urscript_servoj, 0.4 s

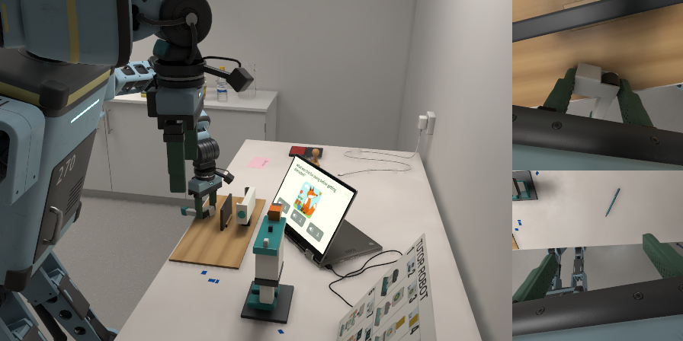R joints 3 134 30 103 132 -88 30, 408 -346 491, 0 0 -100, 0 -100 0, 110. L joints 103 71 -127 113 68 -53 -165, 342 399 29, 0 1 -100, -57 -82 0, 53. Torso joints 466. Base. Camera 519 -991 757, -1 92 -39, 100 2 1
servoj([0.0585, 2.3334, 0.5288, 1.8005, 2.3125, -1.5360, 0.5281]) # right
rq_move(0) # right
servoj([1.7990, 1.2442, -2.2187, 1.9699, 1.1906, -0.9222, -2.8807]) # left
rq_move(133) # left
set_torso([0.466])
set_base([0.000, 0.000, 0.0000])

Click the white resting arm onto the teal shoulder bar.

servoj([1.8399, 1.2806, -2.1980, 2.0141, 1.2143, -0.9802, -2.8980]) # left
rq_move(155) # left
